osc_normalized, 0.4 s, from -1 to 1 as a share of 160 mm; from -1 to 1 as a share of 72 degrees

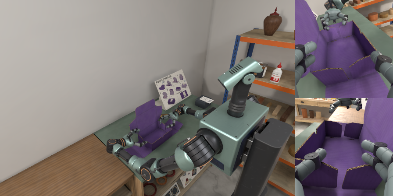R 588 -105 84, -4 99 -14, 99 6 14, 57, tips 0 -37 146, 12 36 147, -12 37 147. L 571 145 122, -6 -97 -25, -95 13 -29, 88, tips 0 52 146, 12 -51 147, -12 -55 146. Base. Camera -195 714 1008, 66 -55 -51, -66 -75 -4

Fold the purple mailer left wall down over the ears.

[0.000, 0.000, 0.000, 0.000, 0.000, 0.000, 0.10, 0.000, 0.000, 0.000, 0.000, 0.000, 0.000, 0.000, -0.007, 0.000, -0.011, 0.233, 0.114, 0.090, -0.307, -0.129, -0.41, 0.000, 0.000, 0.000, 0.000, 0.000, 0.000, 0.000, 0.000, 0.000, 0.000, 0.000, 0.000]
